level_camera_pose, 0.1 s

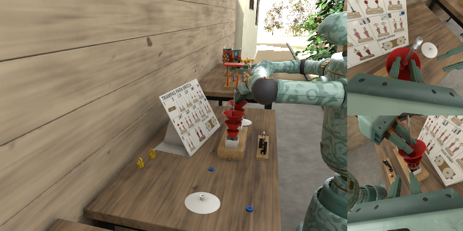R 398 396 1418, -44 59 -68, -83 1 55, 23. L 311 392 1345, -31 73 61, 89 1 45, 25. Base. Camera 1344, -1 33 95, 100 2 0
R600599604456559432417501555023 L578598586469573561589501545025 B500500500

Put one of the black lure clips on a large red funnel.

L580592582469573561589501545025
